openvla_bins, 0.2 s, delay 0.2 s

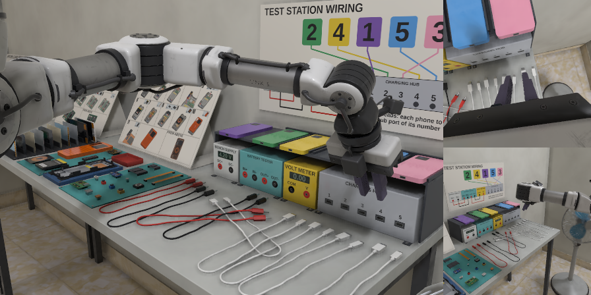R 272 77 758, 36 75 56, 69 19 -70, 22. Camera 407, -1 -96 -27

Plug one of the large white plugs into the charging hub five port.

132 145 132 128 128 127 50
